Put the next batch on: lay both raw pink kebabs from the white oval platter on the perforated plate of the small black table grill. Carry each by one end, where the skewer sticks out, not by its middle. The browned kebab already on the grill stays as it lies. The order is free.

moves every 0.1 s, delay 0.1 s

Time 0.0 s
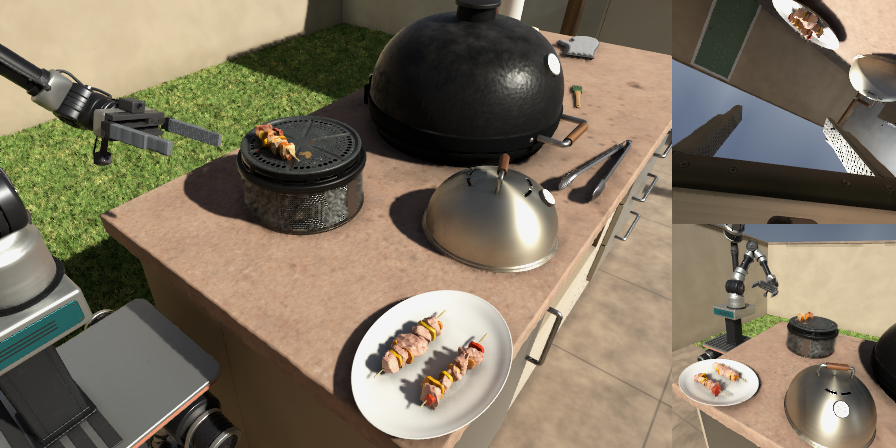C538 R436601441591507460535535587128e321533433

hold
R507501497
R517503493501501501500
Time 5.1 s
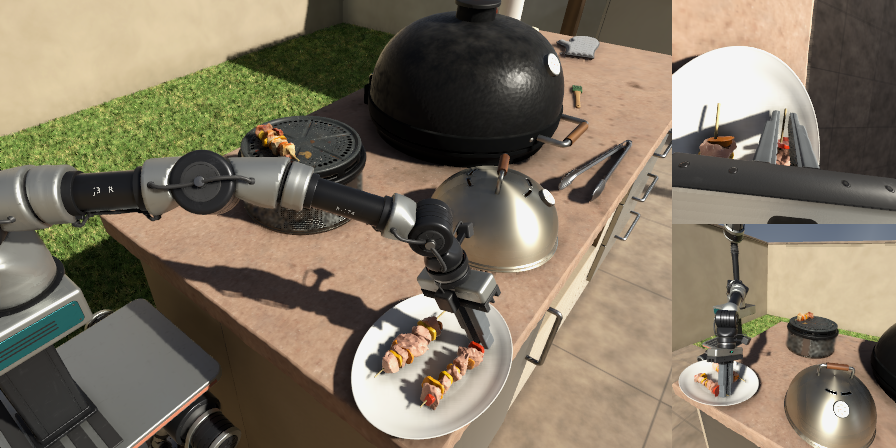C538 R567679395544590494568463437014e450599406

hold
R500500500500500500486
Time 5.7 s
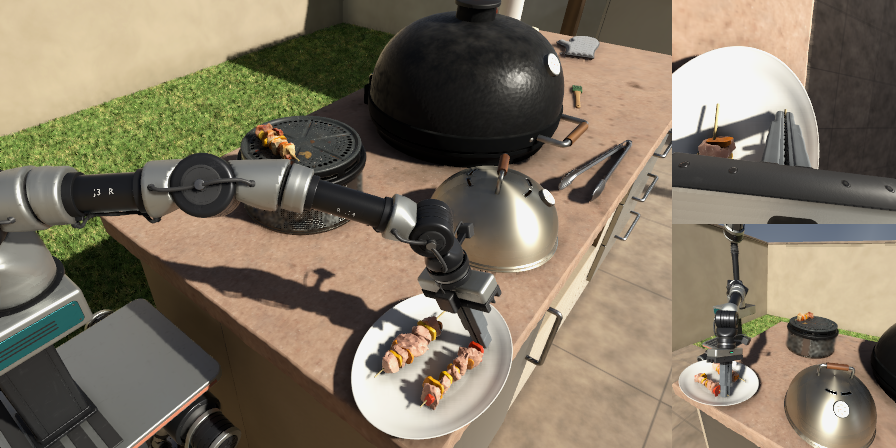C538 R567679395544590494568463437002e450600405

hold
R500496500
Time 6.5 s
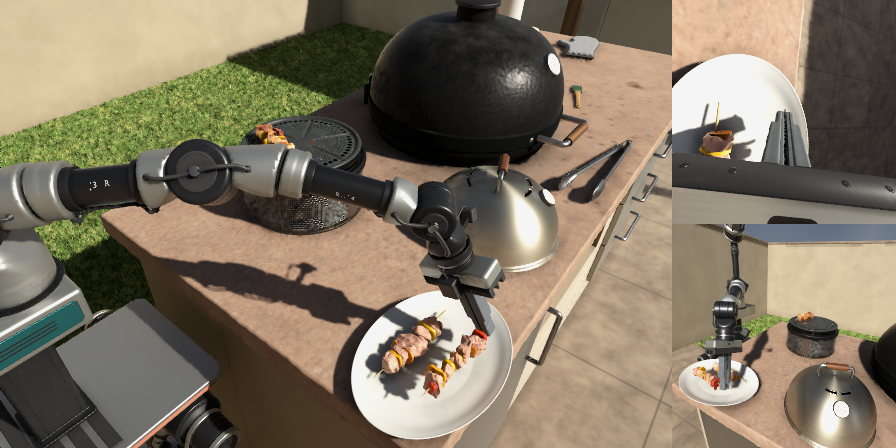C538 R567669395544590494568463437002e449595406

R500485499
hold
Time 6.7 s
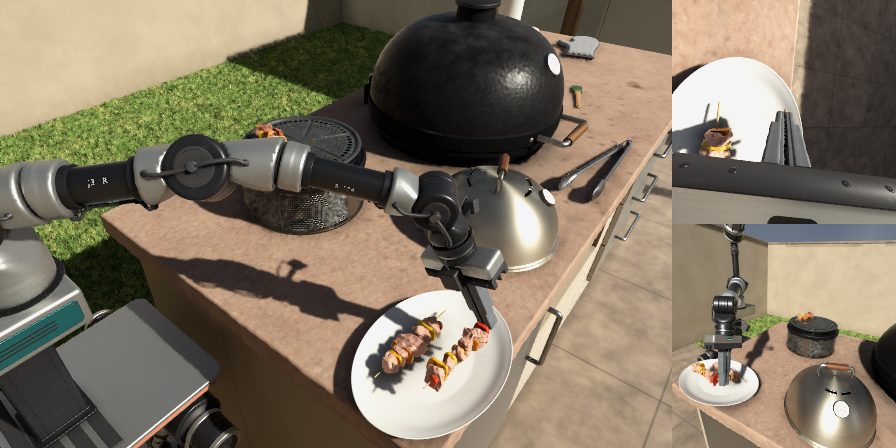C538 R567665395544590494568463437002e449593406

hold
hold
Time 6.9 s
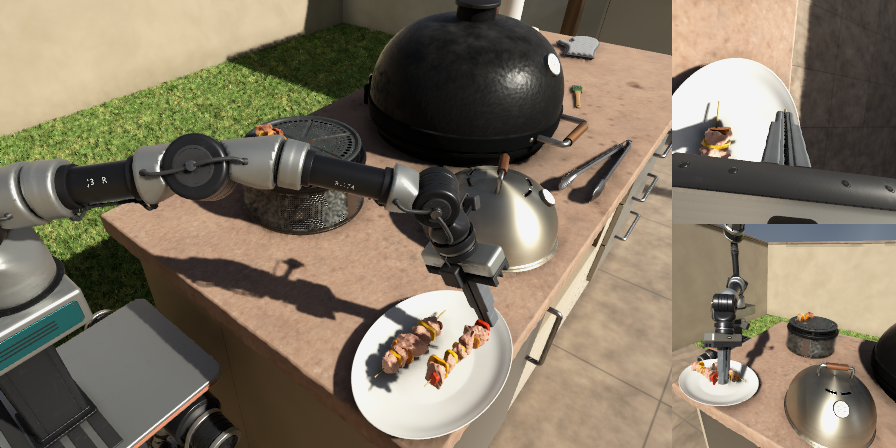C538 R567664395544590494568463437002e449592405

hold
R496491507
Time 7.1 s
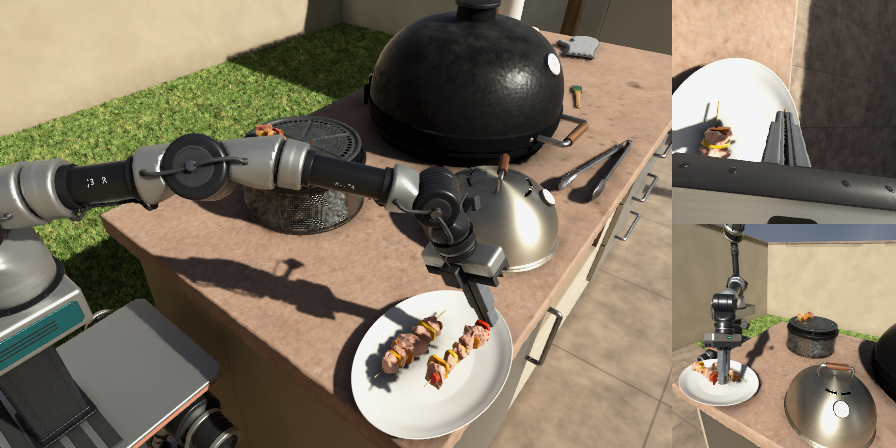C538 R568664395544590494568463437002e449592405

R492482514
R486470526499497500500
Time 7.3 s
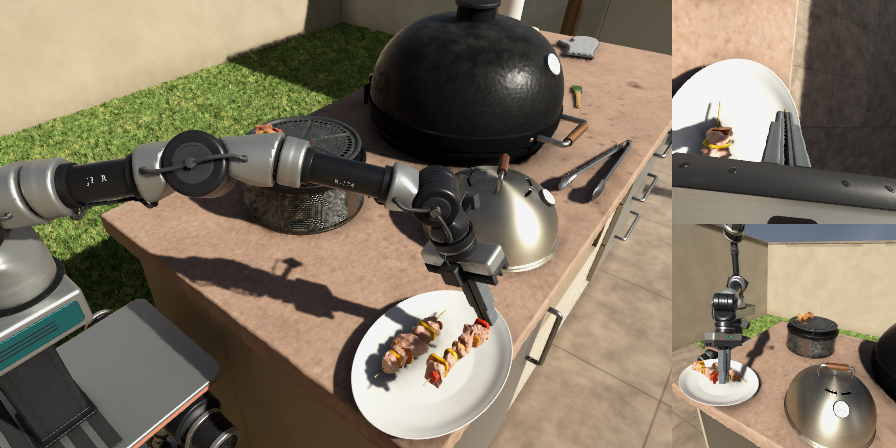C538 R567663396544590494568463437002e449591406

R481464534499495500500
R477461542500491501500e478453532
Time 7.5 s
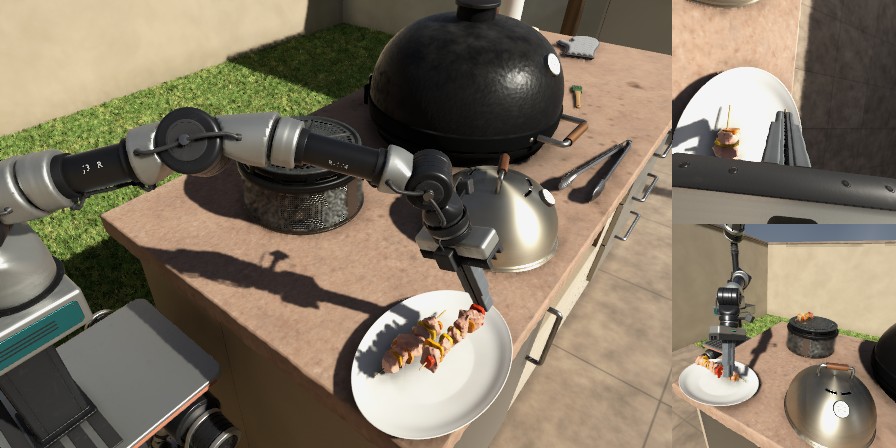C538 R565659399544590494569462438002e447584411

R474461547500489501500
R472463550500486501500
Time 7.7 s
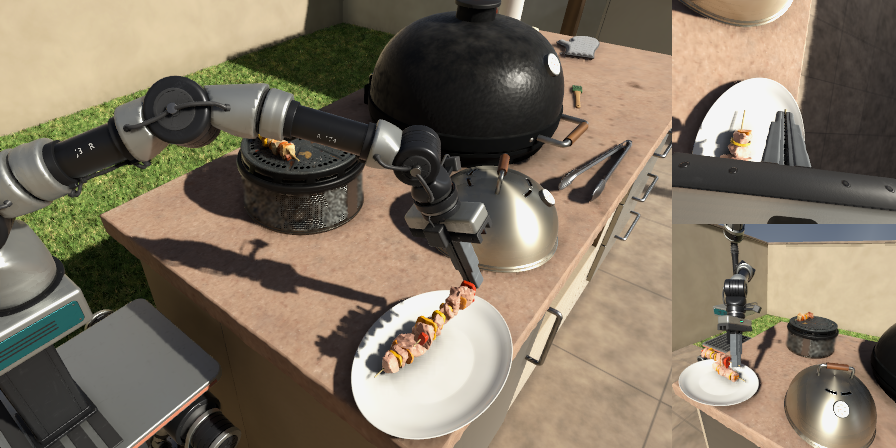C538 R560650409545589497572462442002e443575417

R471466552500484501500
R471469553500483501500
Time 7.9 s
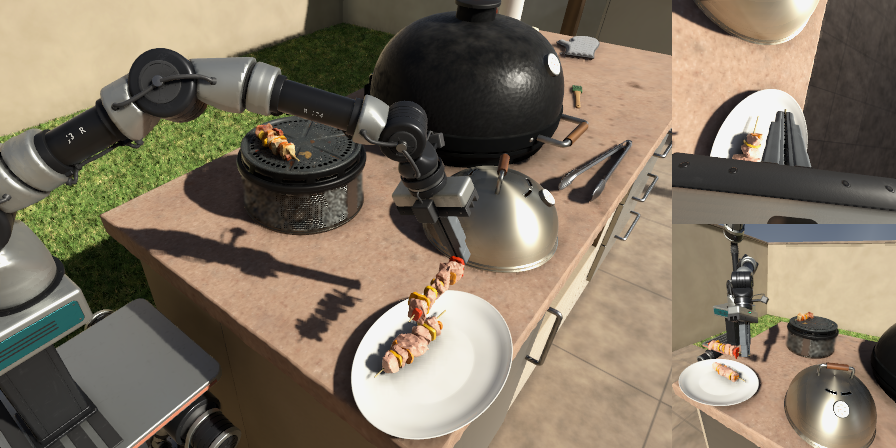C538 R556645415545589500576462447002e438567421

R471472554500483502500
R470475556500483501500
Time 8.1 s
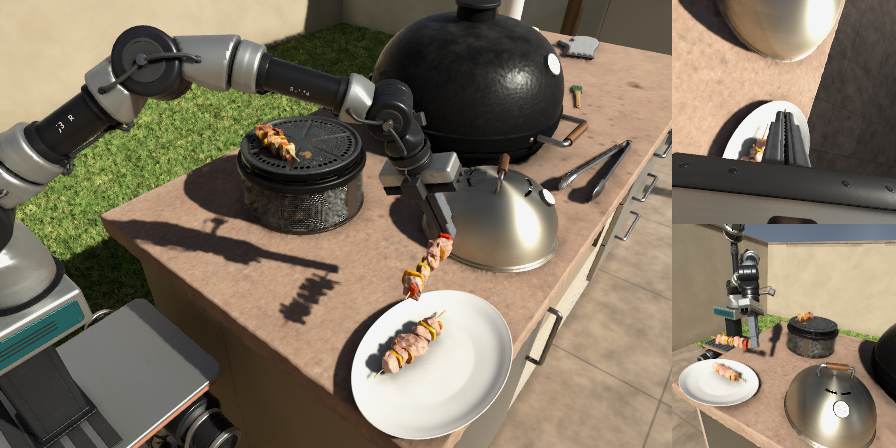C538 R549638427544590506582462458002e433560424

R469477556500483501500
R468480558500483501500e475479515
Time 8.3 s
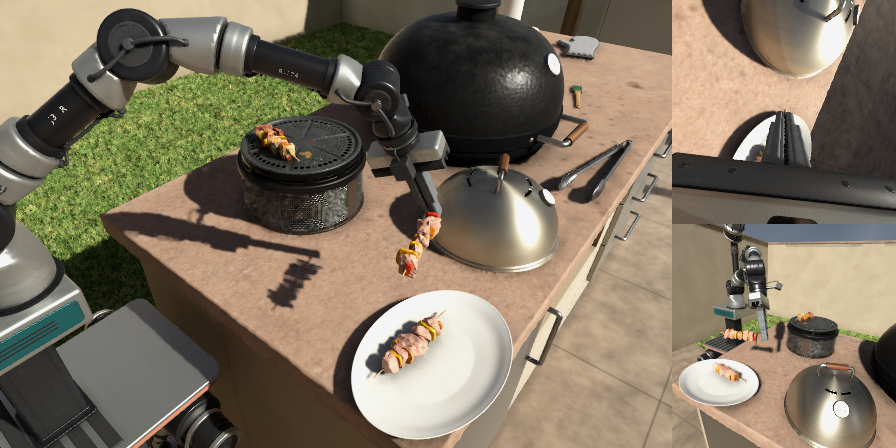C538 R543633437543590511587463467002e428554426

R468482558500483501500e477482515
R468484559500483501500
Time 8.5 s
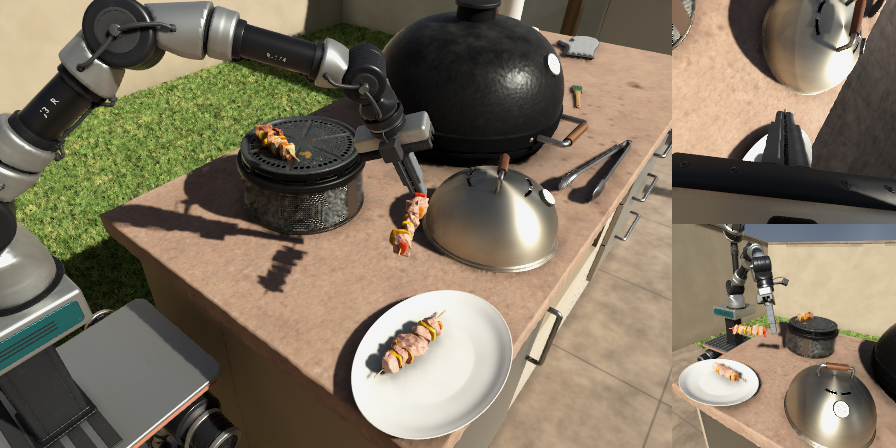C538 R537630447541590515590463476002e423550429

R467485558500484501500
R467487558500484501500
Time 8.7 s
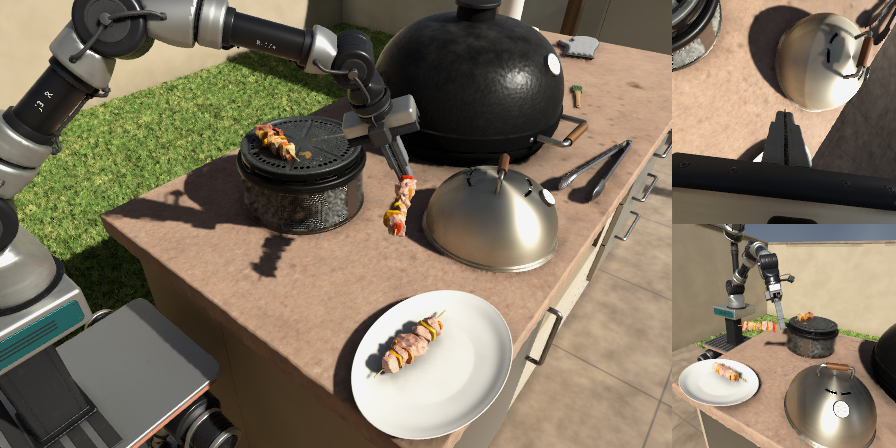C538 R531627458539590520592463486002e419547431

R467489559500483501500
R467490559500483501500
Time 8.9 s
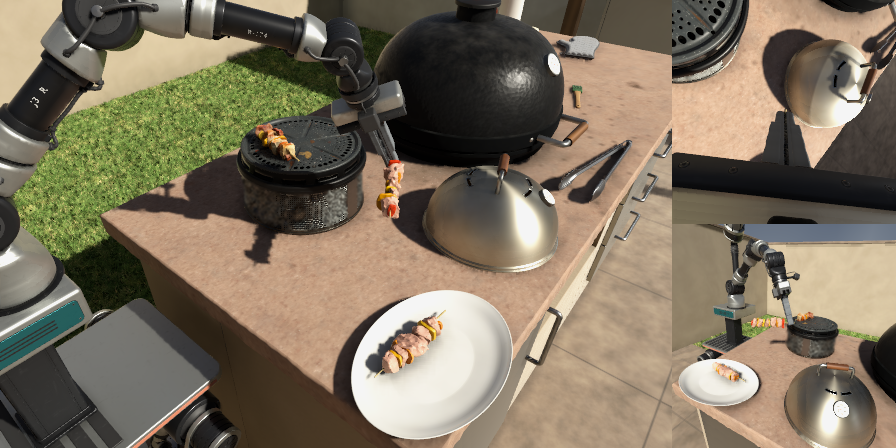C538 R527625466537590522593464493002e415544433

R467492559500483501500
R466493559500483501500
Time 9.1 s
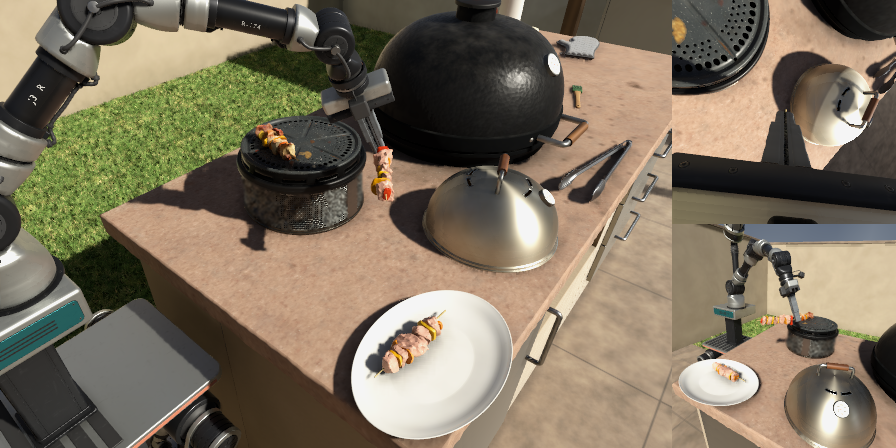C538 R519623479533590527593464505002e413543434

R466495559500483501500e489501515
R466496560500483500500
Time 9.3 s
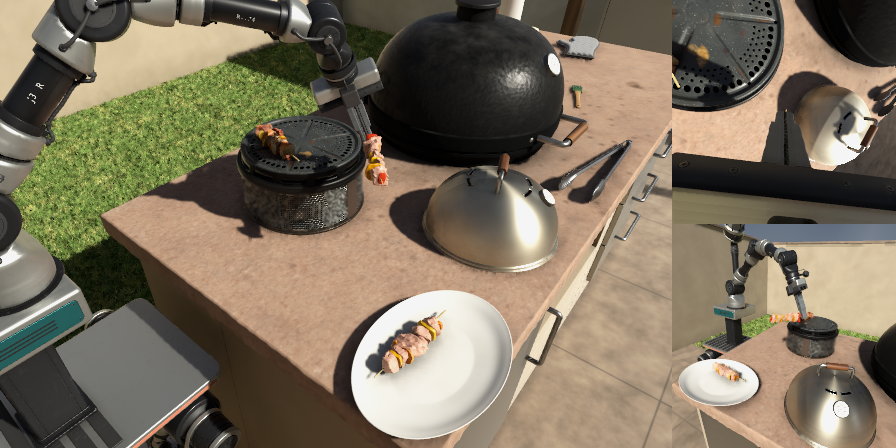C538 R512622489530591530592465515002e411543436

R466497560500483500500
R466498559500483500500
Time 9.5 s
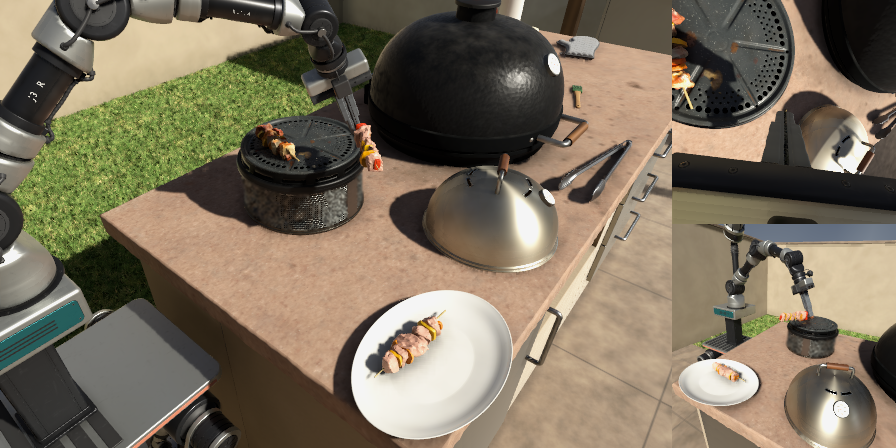C538 R506621500526591533590465525002e409543439

R467499558500484500500
R466502559500484501500
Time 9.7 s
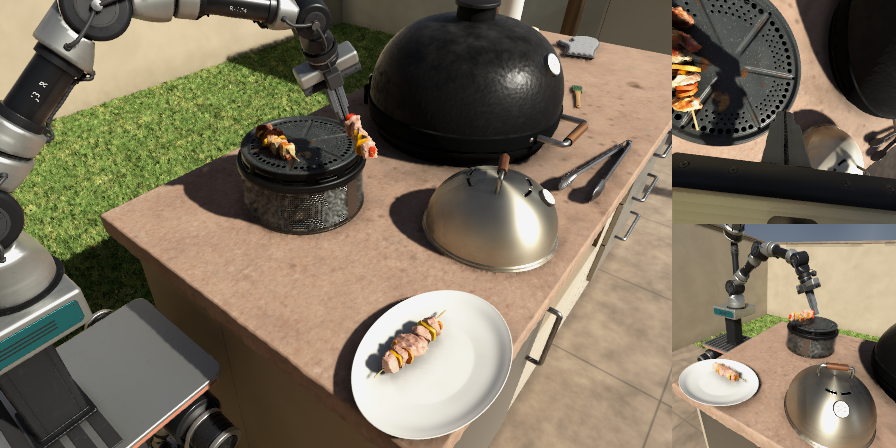C538 R500621510522591536587465534002e408544442

R466504559499485501500
R466505559500486500500
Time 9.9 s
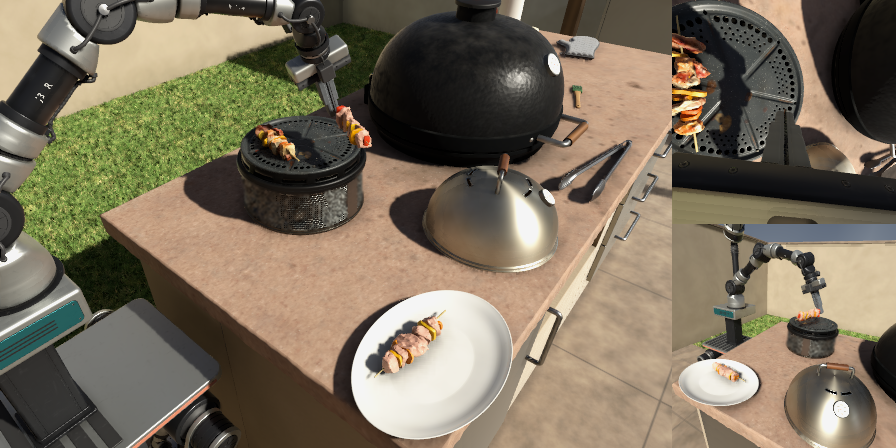C538 R493621521518591538584466543002e407546445

R467507557500489500500
R470511553500493500500
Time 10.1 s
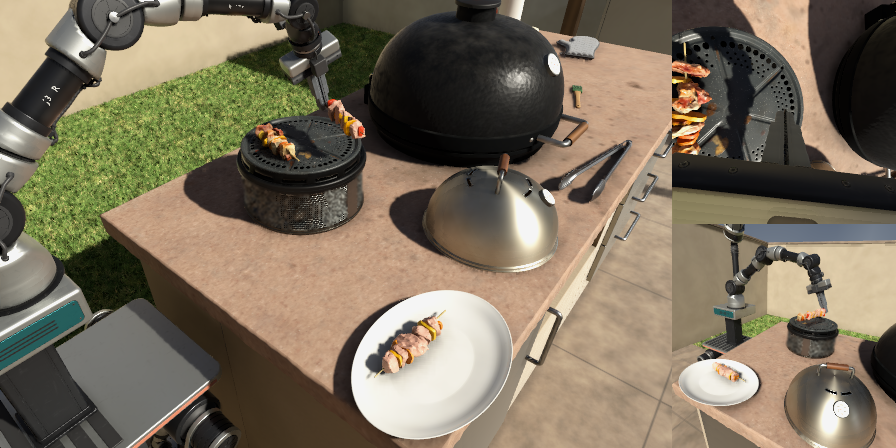C538 R488622529516591538581466548002e407550449

R474515547
R481520534e493517519
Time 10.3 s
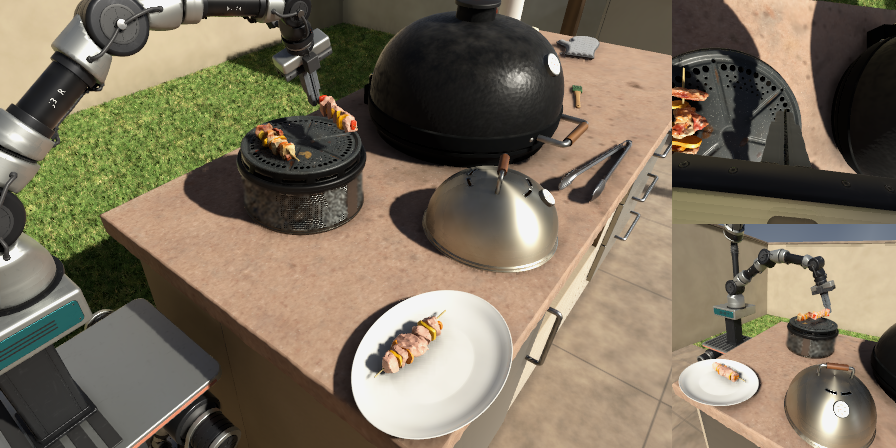C538 R481624541513591539578466553002e407553453

R488523521e493512514
R495524509
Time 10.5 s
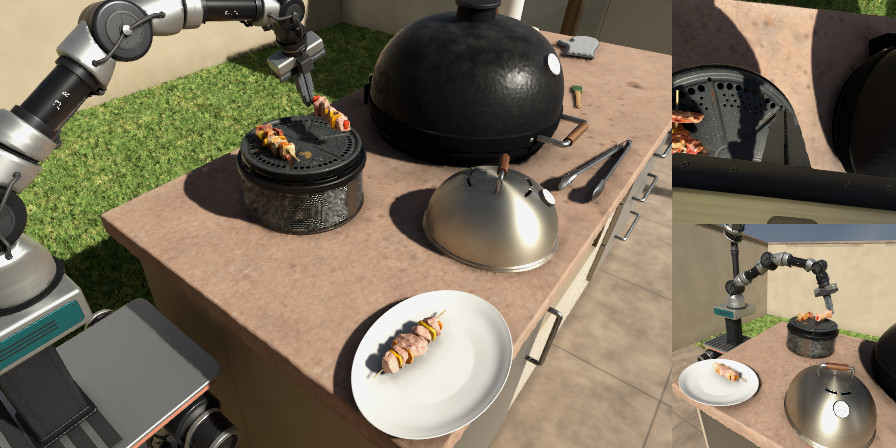C538 R478628547513591539578466553002e406557457

R498522503
R500517500
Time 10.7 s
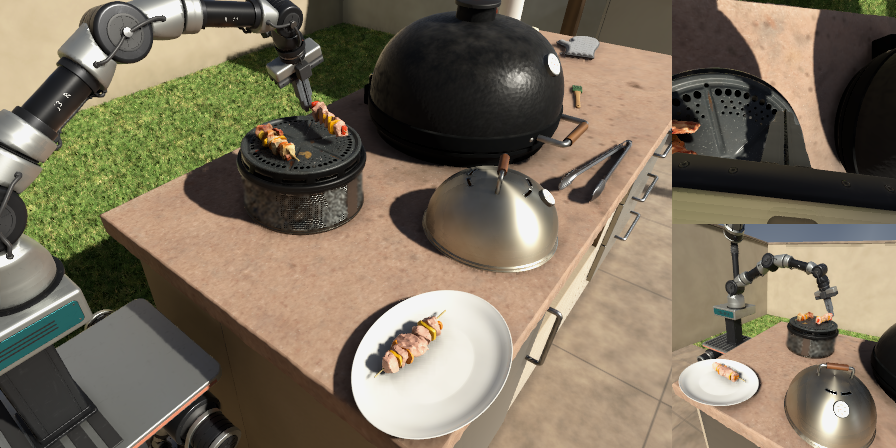C538 R477633548513591539578466553002e405559459

R500512500
R500508500
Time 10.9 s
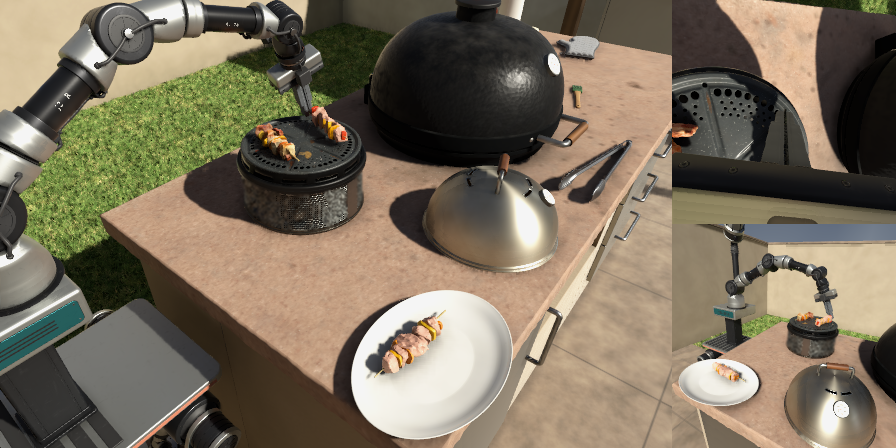C538 R477635548513591539578466553002e405559459

R500506500500499500511
hold
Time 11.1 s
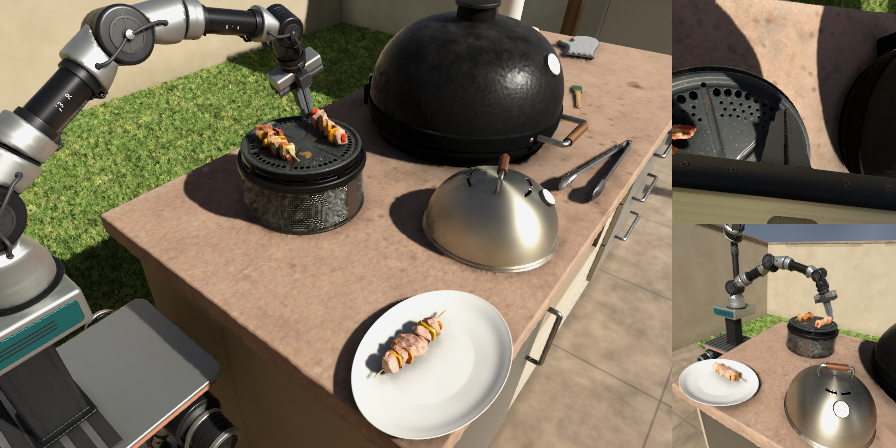C538 R477637548513591539578466553002e405560460

hold
hold
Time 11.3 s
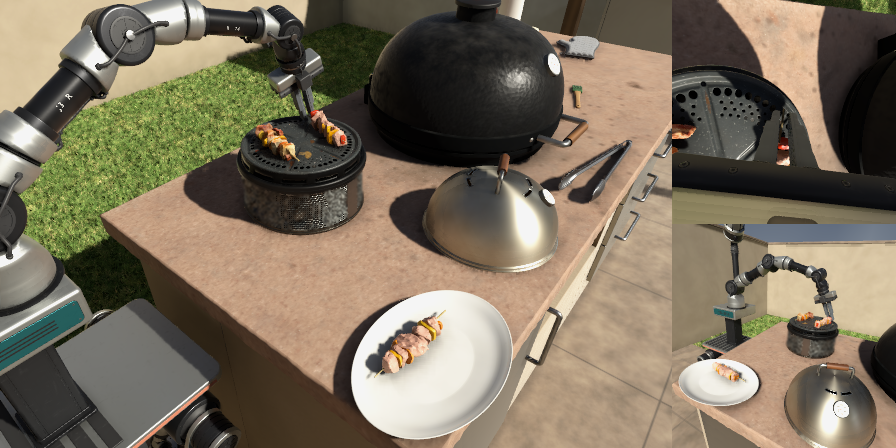C538 R477638548513591540577466554013e405560459

hold
hold
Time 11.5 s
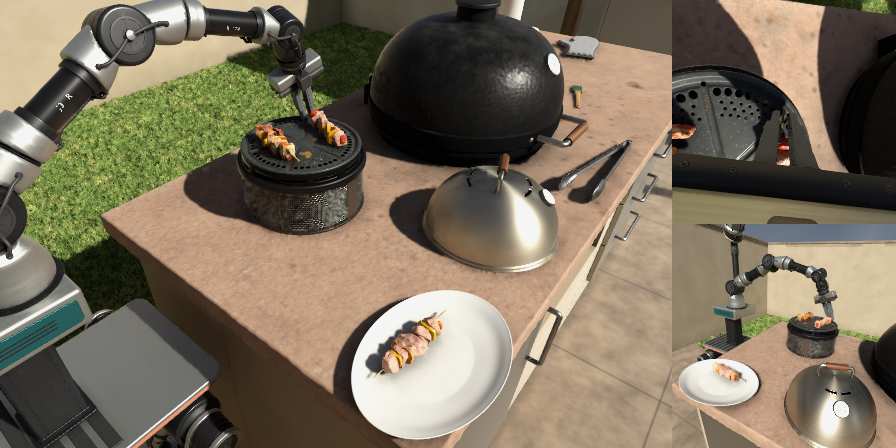C538 R477638548513591540577466554013e405560459

R499491496
R498481491
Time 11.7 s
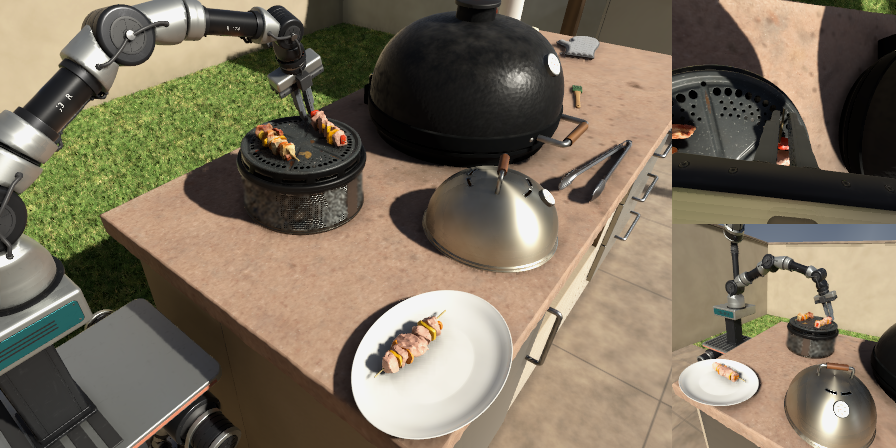C538 R477638548513591539577466554013e405560459

R498468482500501499500
R499463473500502500500
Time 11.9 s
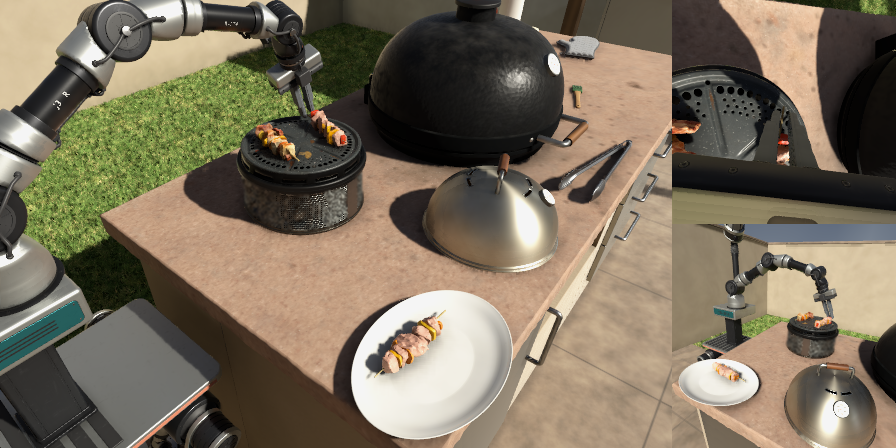C538 R476634546513591540577466554013e405558458

R505462462500505500500
R513466452499508501500
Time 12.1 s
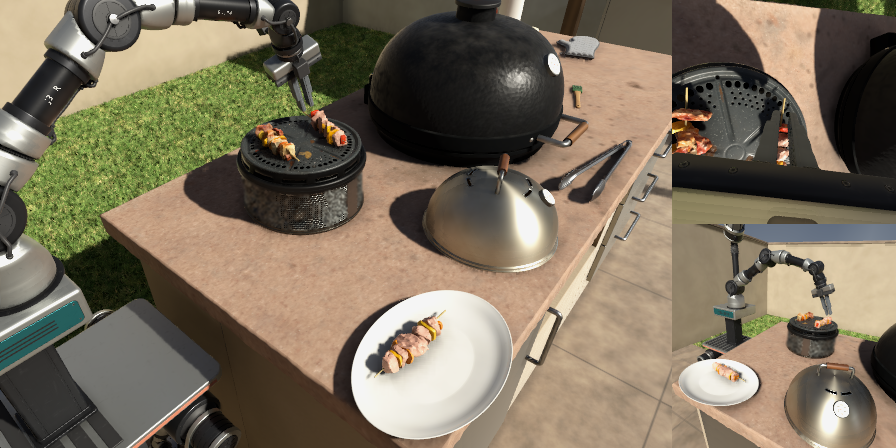C538 R476628543514591540577465553013e403552455

R521473445499512501500
R525480442499515501503
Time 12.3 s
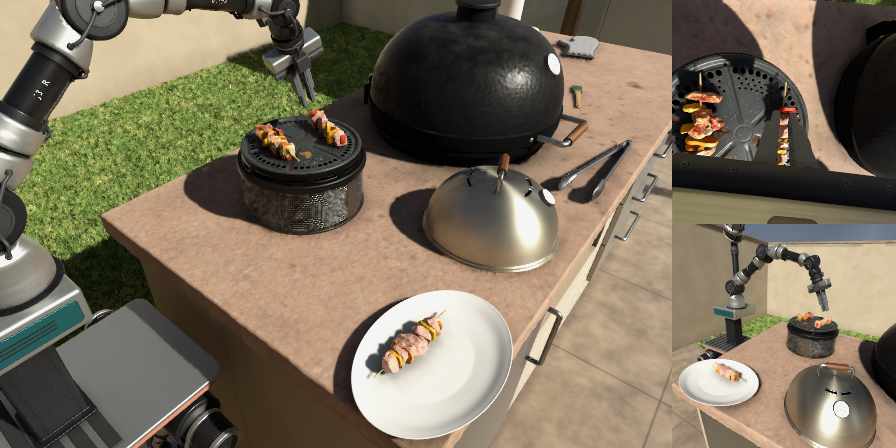C538 R479620532516591539581466548013e401546450

R528487440499517501500e494482481
R529492440499518500503
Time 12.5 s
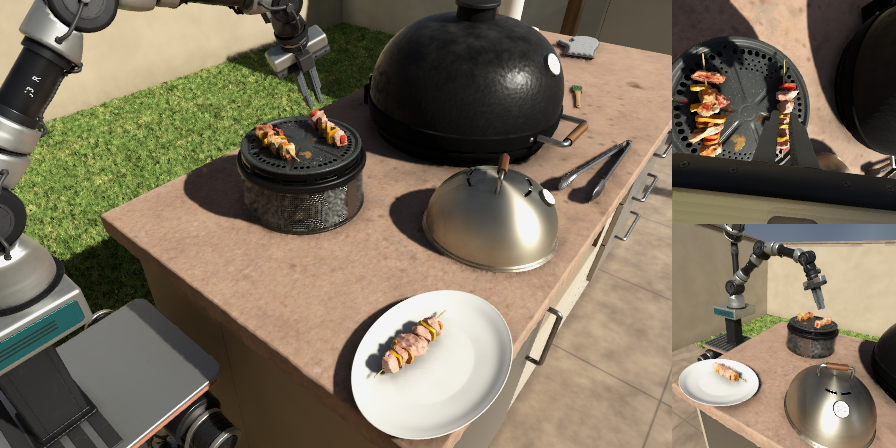C538 R484617522519591537585466540016e400542446

R530497440499518501500
R531499439499518501503
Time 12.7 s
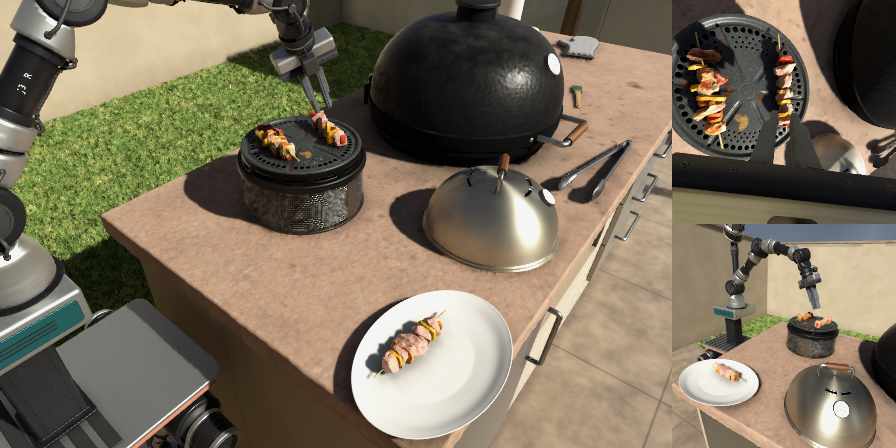C538 R489616514522591535588466533018e399539443

R531503438499519501500
R531505439499519500503
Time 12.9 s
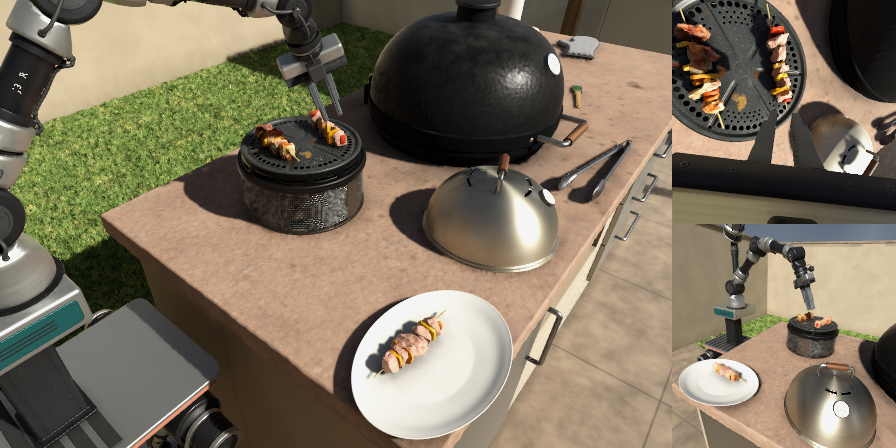C538 R496616500526592531592467520021e400537440

R530508440499518501500
R531510440499518501503e510503494
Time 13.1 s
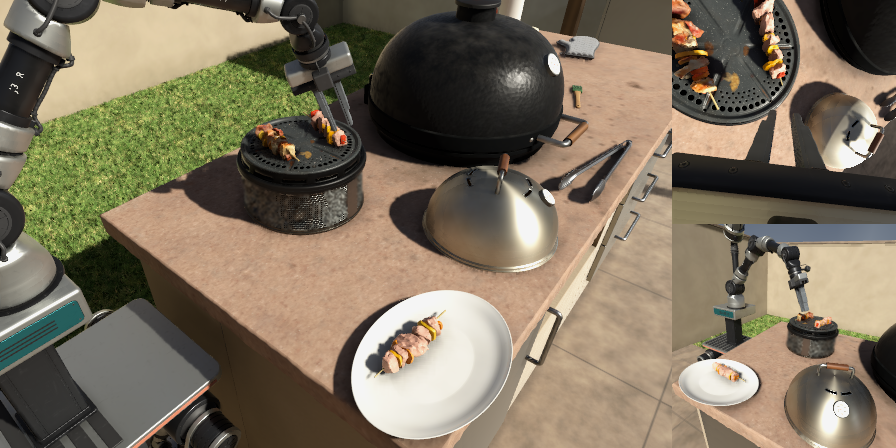C538 R500616492528592528594467511024e401536437

R530512441499518501500
R529515441499519500500
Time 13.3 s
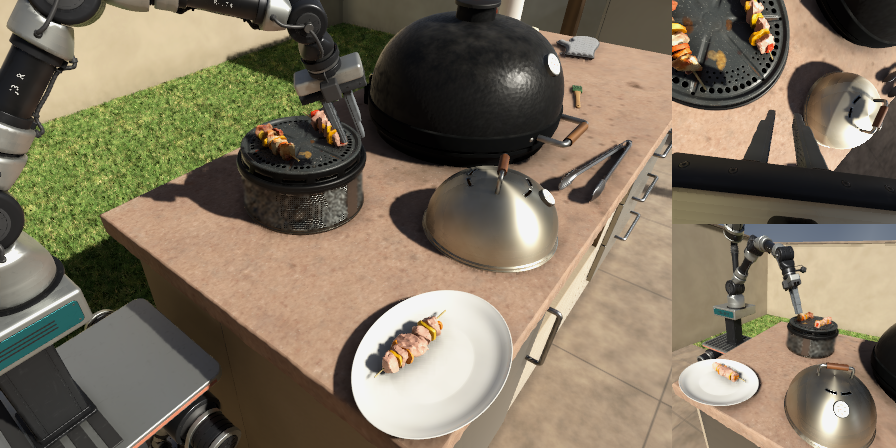C538 R508619479531592524595468498027e403536436

R529517441499519501500
R529519440499519501504
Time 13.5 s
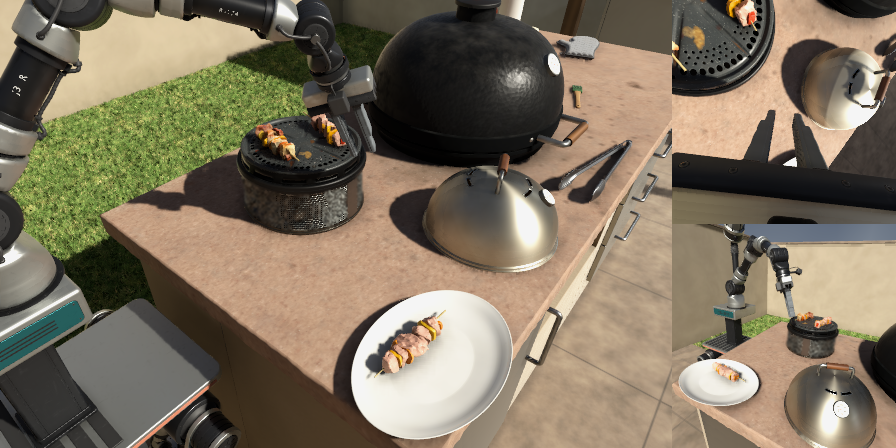C538 R513621468533592519594469487027e405537435

R529521442500518501500
R528523443500518500500
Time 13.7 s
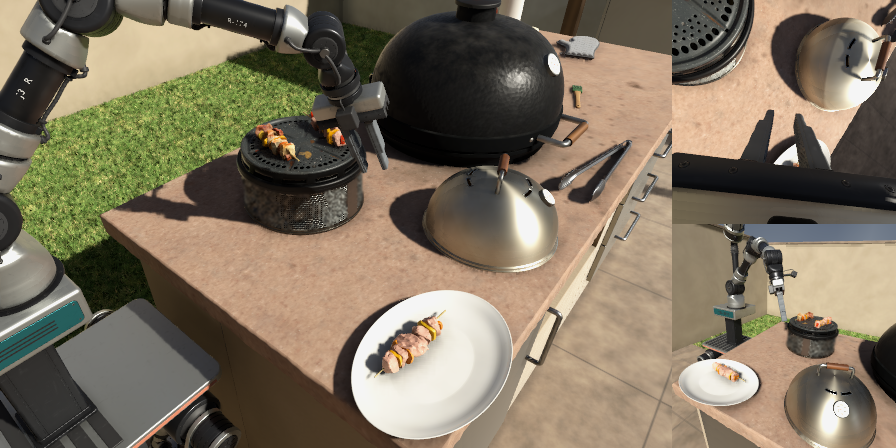C538 R519625458534593515592470476031e408539434

R527525443500518500500
R526528444500518500500e524520497
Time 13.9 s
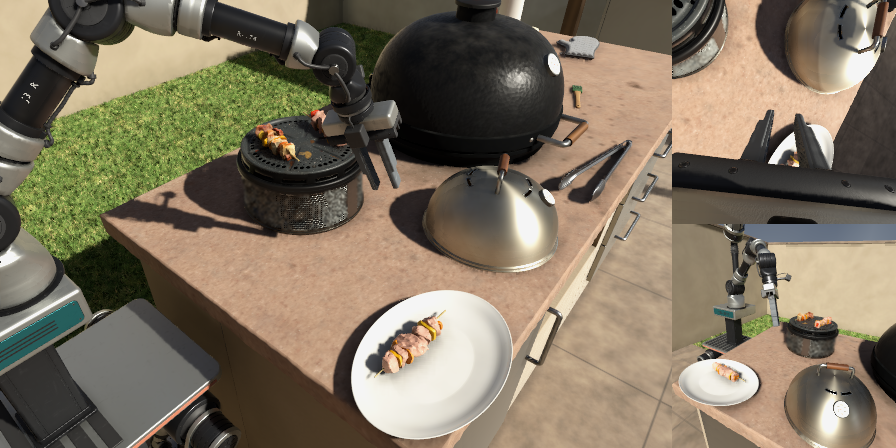C538 R524629447536593511589470466031e413542432

R525531446500519501500
R525534447499519501500
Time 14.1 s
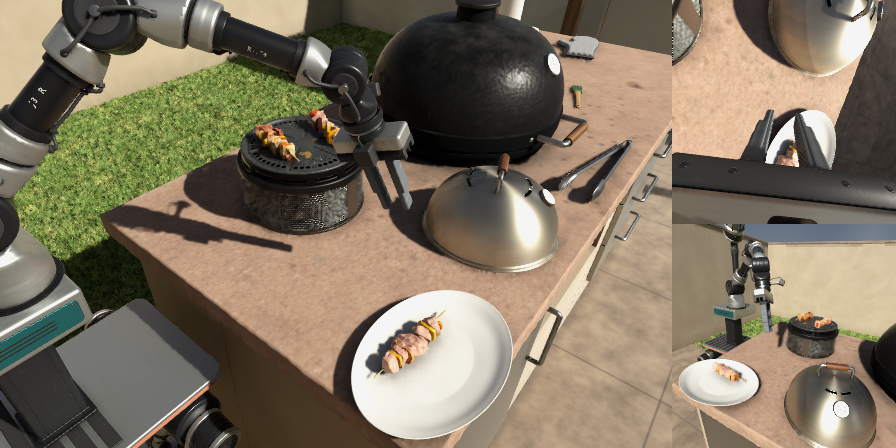C538 R529634437536593507585470456031e417545431

R524537449499517501500
R523540451500515500500
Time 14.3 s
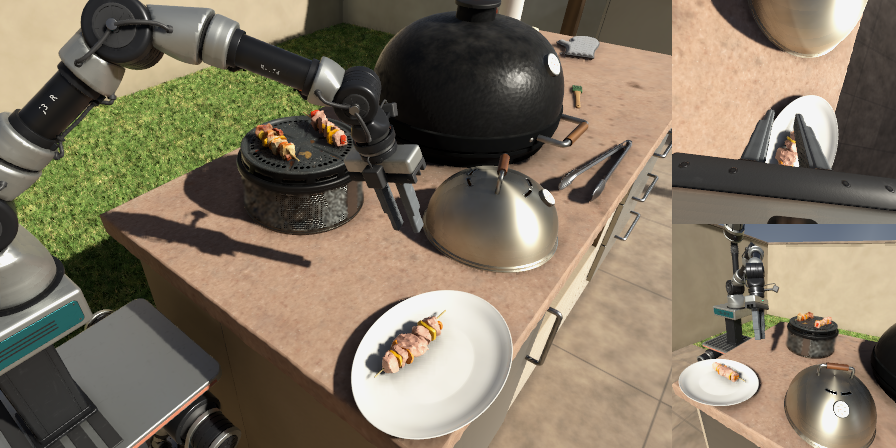C538 R534641428536593502579471446031e422550431

R521544456500512500500
R519546463500509500500
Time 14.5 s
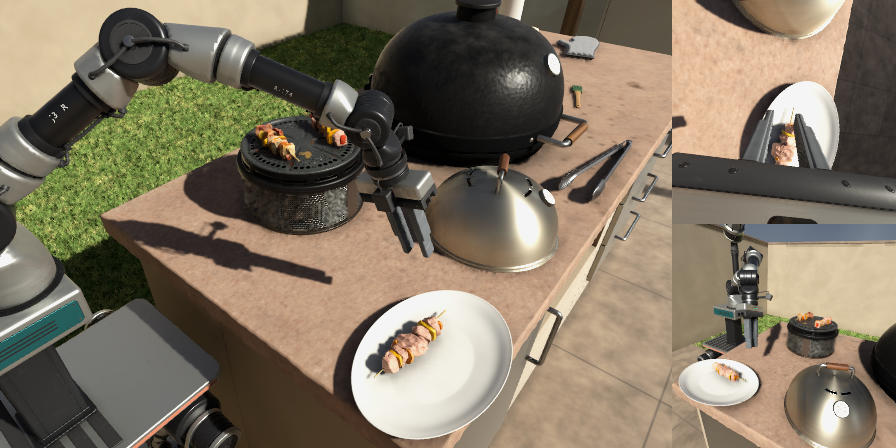C538 R538648419536593499574471439031e427555429

R515542474
R511534484500503499500
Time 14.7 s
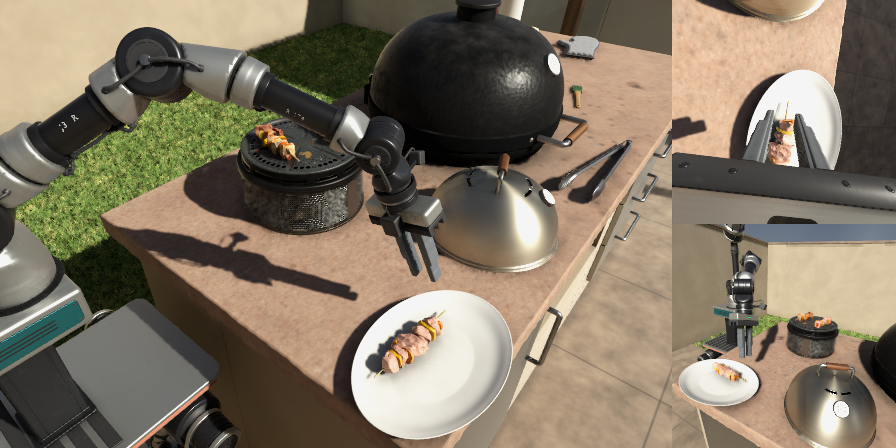C538 R541654415535594498572472436031e433561427

R506520493500501499500
R502509498
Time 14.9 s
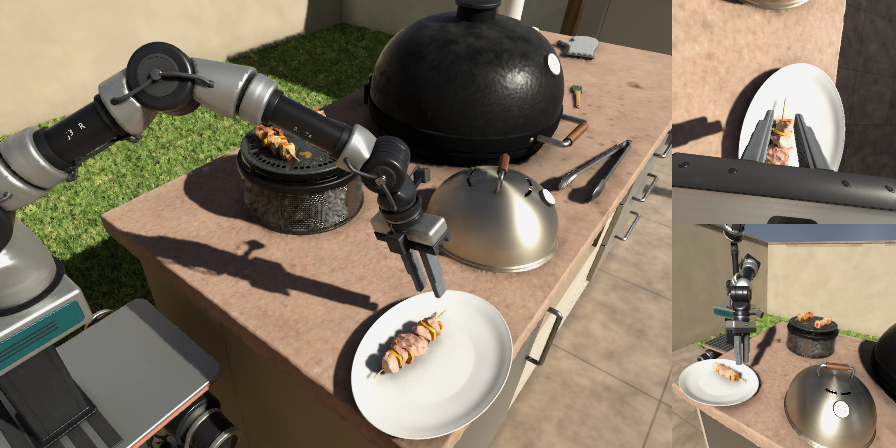C538 R543662411535594497570471435031e436566425

hold
hold
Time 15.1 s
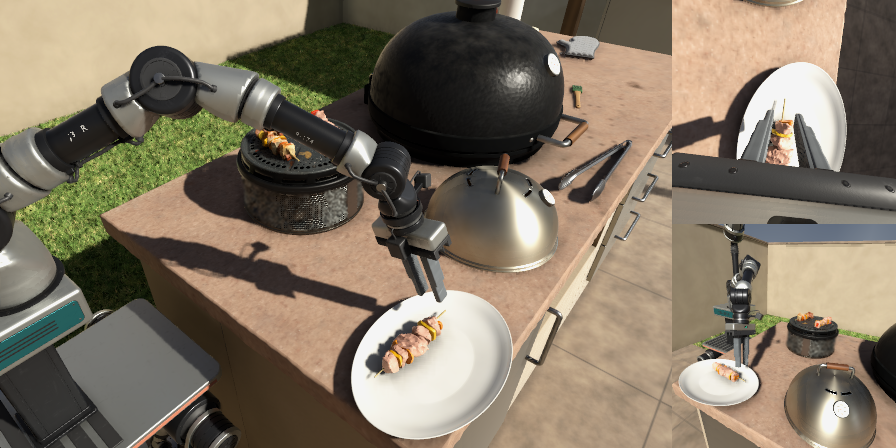C538 R544663410536593497570471435031e437567424

hold
R504510500500500500495
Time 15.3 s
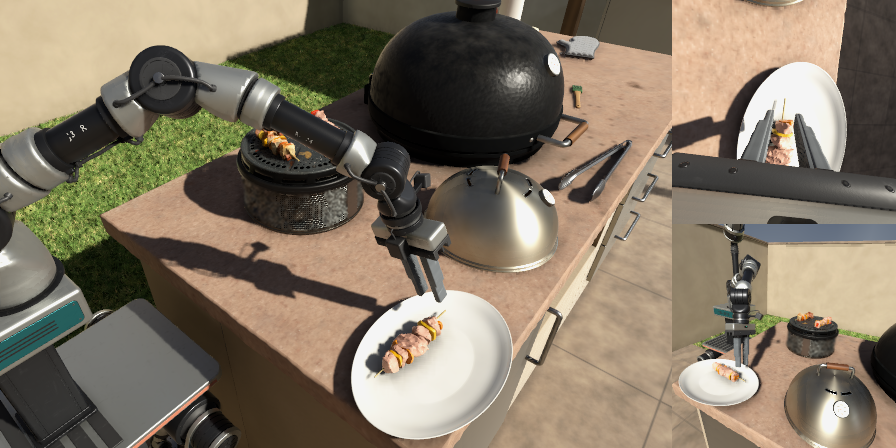C538 R544663410536593497570471435031e437567425

R507520499500500500483
R510528498
